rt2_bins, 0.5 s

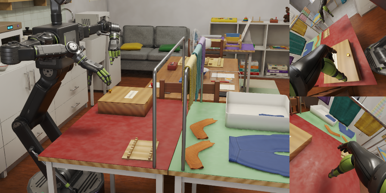R 379 -281 1033, 13 14 -98, 99 1 13, 95, tips 15 -8 124, 21 102 125, 4 102 126, -13 102 122, -28 100 105. L 296 179 1048, 0 0 -100, -26 97 0, 66, tips 15 8 124, 15 -102 125, 6 -44 74, -10 -40 66, -21 -39 60. Base. Camera 1033 -1983 1527, -22 93 -30, 97 23 -1

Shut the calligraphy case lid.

0 128 128 128 128 128 128 4 128 128 128 128 128 128 128 128 128 128 128 128 128 128 128 129 128 127 128 128 128 80 128 128 128 128 128 128 128 128 128 128 128 128 128 128 128 128 128 128
